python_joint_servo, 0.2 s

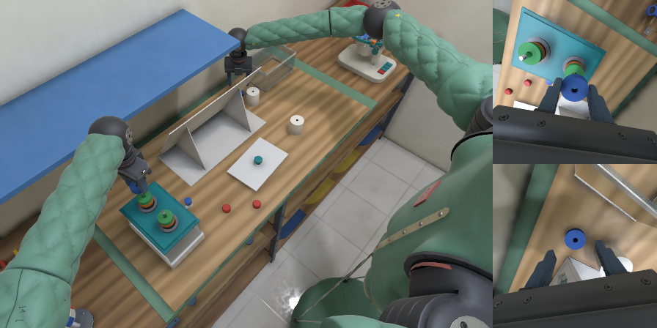R joints 81 46 -99 72 -92 73 -99, 922 -426 76, 0 0 -100, -81 -59 0, 64. L joints 104 47 -110 105 96 -78 -28, 779 237 269, 0 1 -100, 99 11 0, 41. Torso joints 774. Base. Camera 278 432 1021, 33 -46 -82, -82 -57 0
right.servo_j([1.413, 0.806, -1.720, 1.259, -1.600, 1.274, -1.732])
right.gripper.move(0.064)
left.servo_j([1.814, 0.825, -1.928, 1.827, 1.673, -1.356, -0.497])
left.gripper.move(0.041)
torso.move(0.774)
base.move(0.000, 0.000, 0.000)

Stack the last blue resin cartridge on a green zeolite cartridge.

right.servo_j([1.384, 0.789, -1.725, 1.227, -1.605, 1.253, -1.742])
left.servo_j([1.796, 0.824, -1.937, 1.827, 1.657, -1.337, -0.494])
left.gripper.move(0.030)
torso.move(0.776)
